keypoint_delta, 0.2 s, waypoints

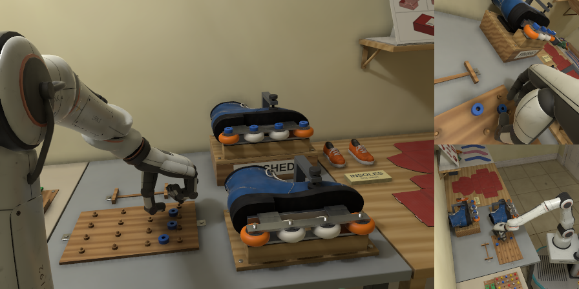R -135 486 782, 0 100 0, 80 0 60, 19, tips 24 38 155, 24 95 156, 9 62 105, -14 58 94, -30 55 84. Base. Camera 516, -2 38 93, 100 5 0

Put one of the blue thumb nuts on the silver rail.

R500516500500500501500500502t500500500i499500500m500499500r500500500l500501499 B500500500
